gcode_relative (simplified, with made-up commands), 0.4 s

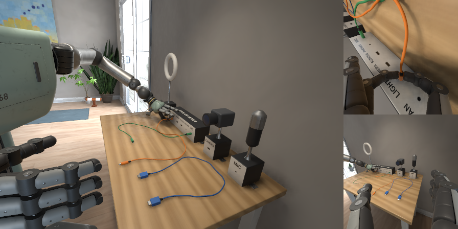R 420 -233 274, 56 82 -7, 83 -56 4, 126, tips 0 -75 145, 23 74 147, 0 74 147, -23 74 147. L 515 521 37, 77 -24 -59, -34 63 -70, 5, tips 0 13 128, 23 -93 137, 0 -10 130, -23 -93 137. Base. Camera 581 -414 426, -6 93 -35, 99 9 6

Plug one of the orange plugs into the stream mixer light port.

T1 G91 G1 X-0.2 Y-0.4 Z0.0
T2 G91 G1 X5.0 Y3.9 Z0.6 A0.0 B0.0 C0.0 S0.0
T2 M100 (thumb) 0.0 -1.1 -0.4
T2 M100 (index) 0.0 7.7 4.4
T2 M100 (middle) 0.0 -0.4 -1.0
T2 M100 (ring) 0.0 1.1 0.7
M100 (base) -0.3 -0.1 0.0
